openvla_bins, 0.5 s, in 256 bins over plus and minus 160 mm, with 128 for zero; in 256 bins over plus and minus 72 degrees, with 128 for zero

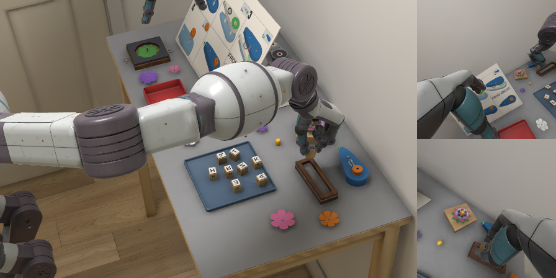R 248 19 1665, -14 77 62, 94 -10 33, 6, tips 21 40 153, 24 77 155, 9 56 79. L -84 -313 1685, 6 72 69, -92 31 -23, 119, tips 21 14 152, 30 -130 154, 6 -130 154. Camera 2117, -6 -72 -70

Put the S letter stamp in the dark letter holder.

125 142 138 129 129 128 0 128 128 128 128 128 128 128 128 128 128 128 128 128 128 128 255 128 128 128 128 128 128 128 128 128
